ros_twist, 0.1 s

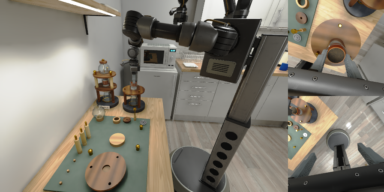R 385 -38 1327, 0 0 -100, 0 -100 0, 110. L 582 208 1001, 0 0 -100, 71 -71 0, 46. Base. Camera -37 895 1361, 53 -71 -47, -79 -61 3

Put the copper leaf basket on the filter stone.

right_twist: {linear: {x: 0.000, y: 0.000, z: 0.000}, angular: {x: 0.00, y: 0.00, z: 0.00}}
right_gripper: {position: 0.110}
left_twist: {linear: {x: 0.003, y: 0.000, z: 0.008}, angular: {x: 0.07, y: 0.04, z: 0.00}}
left_gripper: {position: 0.060}
cmd_vel: {linear: {x: 0.000, y: 0.000}, angular: {z: 0.00}}
